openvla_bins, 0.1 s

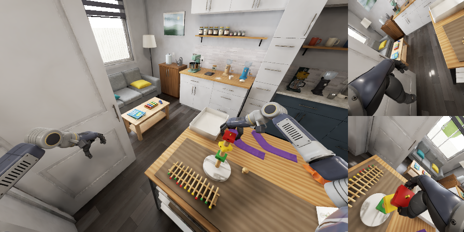R 310 110 649, -1 78 63, -83 -36 43, 51, tips 15 13 124, 24 79 125, 6 79 125, -10 43 56, -22 42 51. L -400 168 601, -3 78 62, -20 61 -77, 74, tips 15 -2 124, 24 -91 125, 7 -91 126, -10 -40 66, -21 -39 60. Base. Head 0 37. Camera 1711, 0 -79 -61

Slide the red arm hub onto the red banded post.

128 128 128 128 128 128 97 128 125 129 128 130 128 129 130 128 128 128 128 128 128 128 128 128 128 128 128 128 196 128 128 128 128 128 128 128 128 128 128 128 128 128 128 128 128 128 128 128 128
